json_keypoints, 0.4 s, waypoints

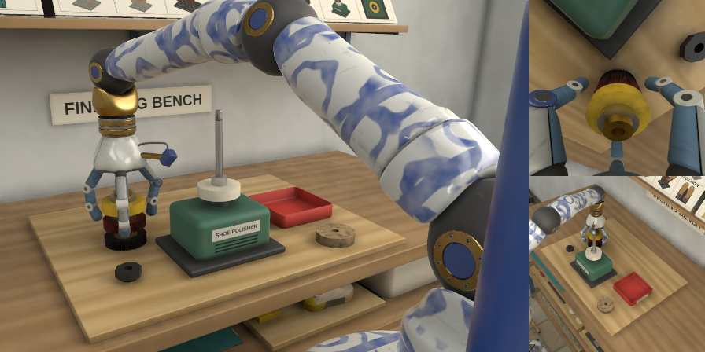R 646 172 61, 0 -1 -100, -28 96 0, 90, tips 0 -53 146, 46 27 147, -46 26 147. Base. Camera -166 352 393, 83 -47 -30, -49 -87 2
{"arm": {"points": [645.8, 173.0, 181.3, 661.0, 119.6, 61.6, 630.0, 225.0, 61.0], "thumb": [0.0, -53.0, 146.4], "index": [45.7, 26.6, 146.7], "middle": [-45.9, 26.3, 146.5]}, "base": [0.0, 0.0, 0.000]}

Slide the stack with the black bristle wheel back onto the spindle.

{"arm": {"points": [645.6, 173.3, 154.0, 661.2, 119.8, 34.2, 630.1, 225.8, 33.7], "thumb": [0.0, -53.2, 146.4], "index": [46.2, 26.8, 146.6], "middle": [-46.1, 26.6, 146.5]}, "base": [0.1, 0.0, 0.000]}
